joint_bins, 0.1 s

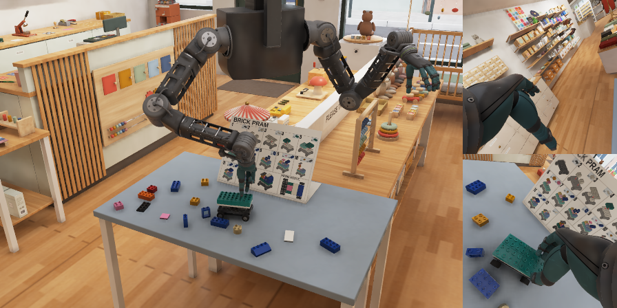R joints 27 48 -61 106 70 -85 -101, 338 -209 114, 19 -14 -97, -83 50 -24, 38, tips 15 20 125, 24 74 125, 6 73 125, -10 41 66. L joints 2 26 36 134 44 -90 -4, 449 437 467, 34 -1 -94, -94 0 -34, 96, tips 15 12 123, 21 -106 124, 4 -106 125, -13 -107 122. Torso joints 521. Base. Camera 1733 -706 959, -86 28 -42, 32 95 -2

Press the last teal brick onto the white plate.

128 128 128 127 128 128 128 100 128 128 128 128 128 128 128 128 128 128 128 128 128 128 128 128 128 128 128 255 128 128 128 128 128 128 128 128 128 128 128 128 128 128 128 128
